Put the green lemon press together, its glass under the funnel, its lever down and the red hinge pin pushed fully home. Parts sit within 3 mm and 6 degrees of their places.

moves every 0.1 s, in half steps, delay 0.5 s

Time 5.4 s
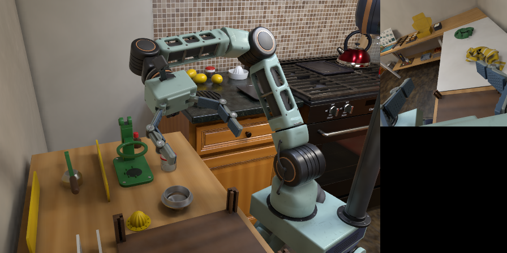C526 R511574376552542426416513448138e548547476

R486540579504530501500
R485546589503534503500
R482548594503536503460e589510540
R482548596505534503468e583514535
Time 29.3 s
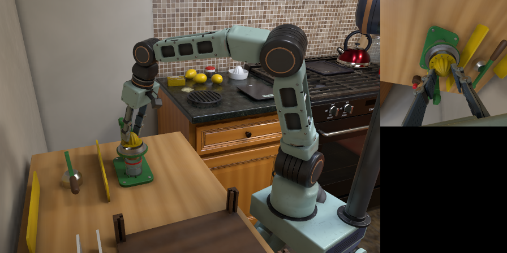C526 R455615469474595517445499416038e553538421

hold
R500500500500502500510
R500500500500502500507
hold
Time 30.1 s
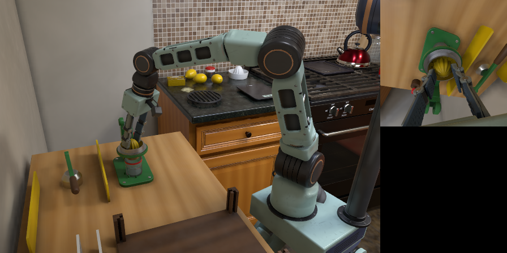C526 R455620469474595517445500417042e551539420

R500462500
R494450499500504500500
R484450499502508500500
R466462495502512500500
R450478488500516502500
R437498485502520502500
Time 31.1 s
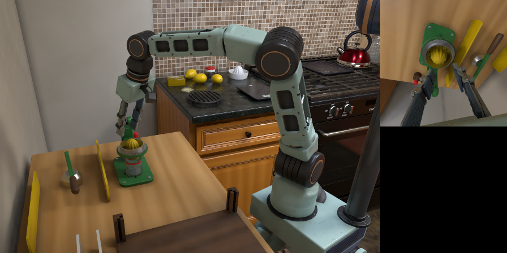C526 R451608469475595519440500420045e548540419

R409550469503526503500
R414550472503526505500
R422548472501524506500
R444536479501516504500
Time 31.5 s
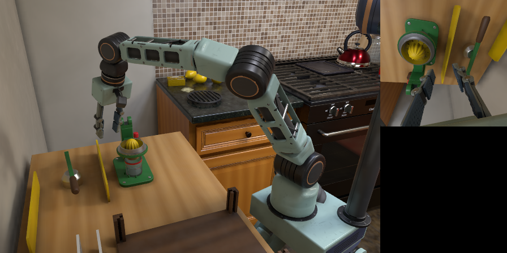C526 R435610464478594525427501431045e531550413

R464524487500510502500
R482508494
hold
hold
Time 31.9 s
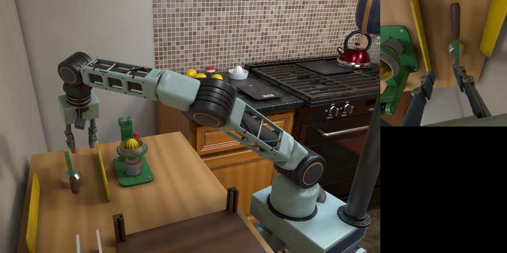C526 R415621458483593531415501448045e512569413

R500498498
R500502498500500500489
R500512500
R500524500
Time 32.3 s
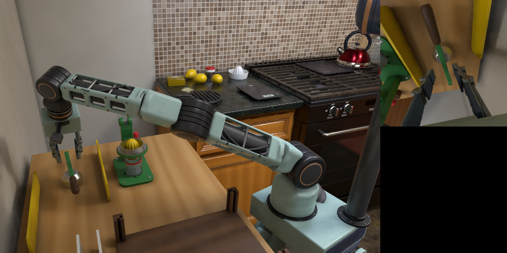C526 R407627455485593534410501456045e503580419

R500538500
R500548500e505510474
R500540498
R498526500
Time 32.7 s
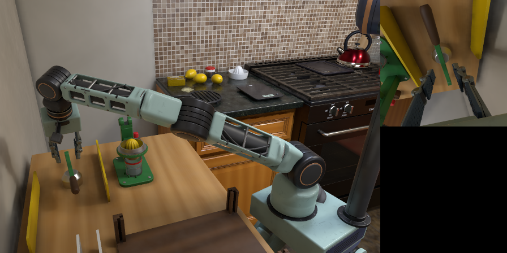C526 R407627455484593533410500456045e503580419

R500512500500498500500
hold
hold
hold
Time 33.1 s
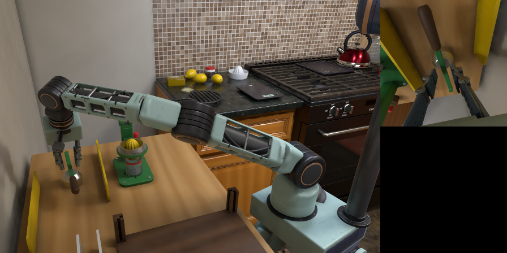C526 R407635455484593533410500456034e503581415

R500502500500500500466
hold
hold
hold
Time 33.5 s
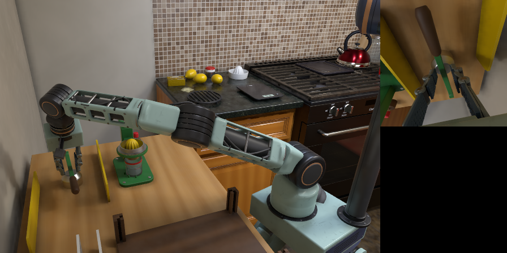C526 R406638455484593533411500455034e503581413

hold
hold
R500496500
R504484501500502500500
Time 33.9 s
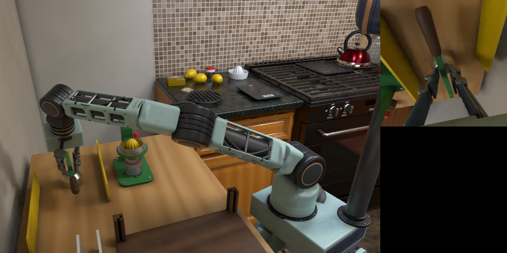C526 R406639455484593533411500455019e503581413

R511464504
R524442507500502500500
R539424512500504500500
R554418515
R559420516500502500500
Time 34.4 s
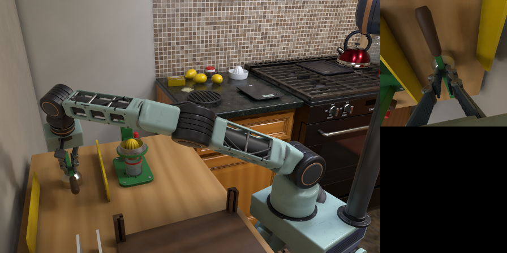C526 R407639455484593533411500455013e503581413

R563424517500504500500
R565424519e548452487
R569428518500504498500
R574432519
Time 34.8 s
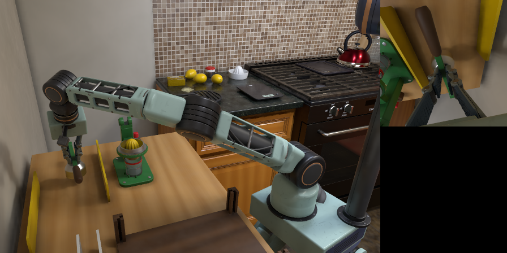C526 R412627456485593534410500457013e507575413

R576438520502504500500
R582448519500506500500
R581476517500506498500
R576502518
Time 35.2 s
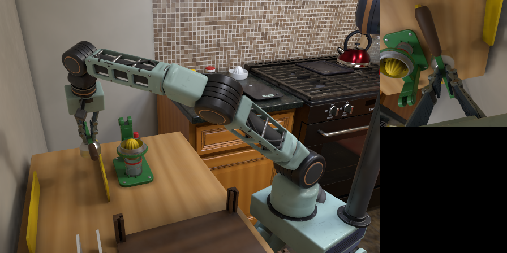C526 R425610460484593533409499459013e518562410

R554518513
R530520506500502498500
R513514501
hold
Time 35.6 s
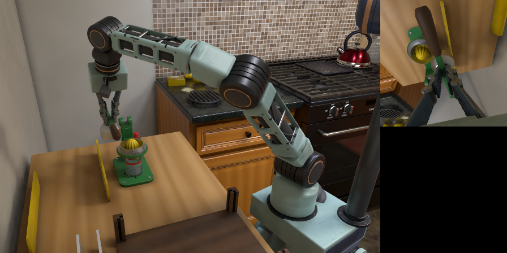C526 R442597464485593534408499462013e532551409

hold
hold
R500514500
R500528500
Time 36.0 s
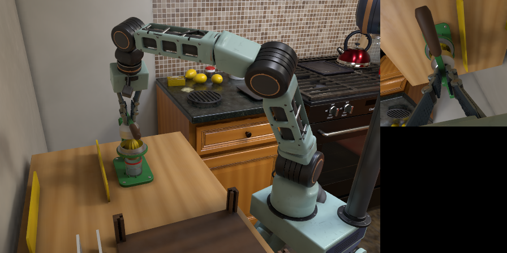C526 R455600467487593534407500463013e544545408

R500540500500500502500e499508484
R500544498e499510484
R500536498e498506490
R500522500e497502495
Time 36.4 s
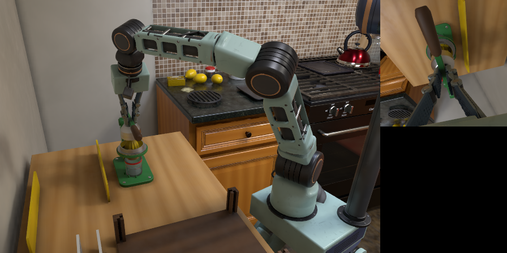C526 R455601467487593534407500464013e544545407

R502512500e500500498
hold
hold
R500500500500500500519
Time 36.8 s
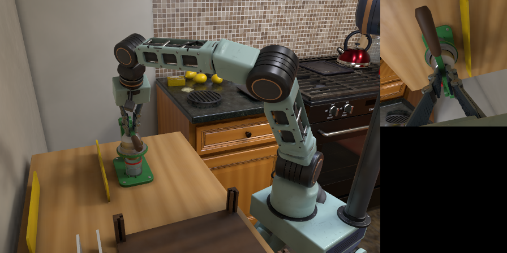C526 R455610467487593534407500464013e544547405

hold
hold
hold
hold
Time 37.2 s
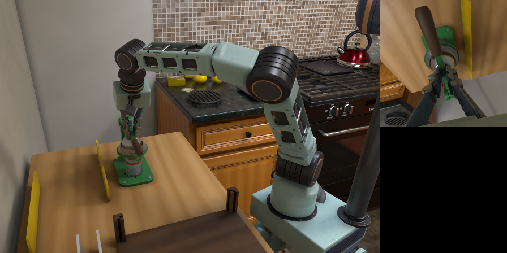C526 R455612467486593534407500464013e543547404

hold
hold
hold
R495486507500498500500
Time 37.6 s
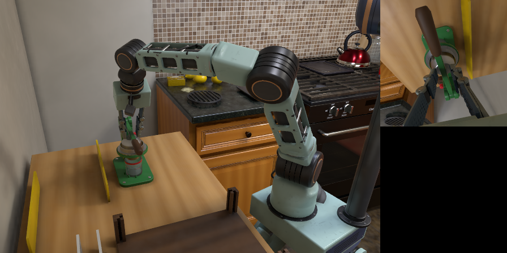C526 R455612467486593534407500464032e544547404

R492470518500496498500
R487460542500490498500
R483458563500486498500
R483464583498484500500
R484474594498482500500
R484490598498482500500
R486506595498482498500
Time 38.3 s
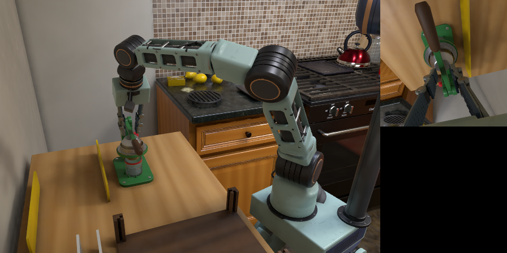C526 R454610468486593534407500463032e542547406

R489528590500480498500
R492548584500480500500
R494566569498480500500
R497576560498480500500
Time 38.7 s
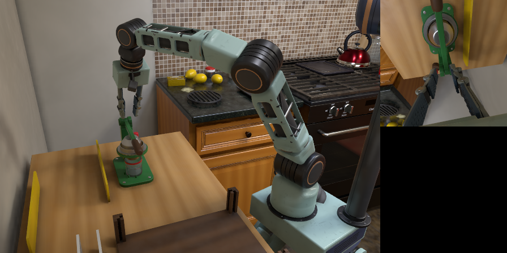C526 R451601485483594531413500451032e537546418

R499576551500482500500e479514527
R502570545500484500500e480514523
R500554529500488500500
R500532518500494502500
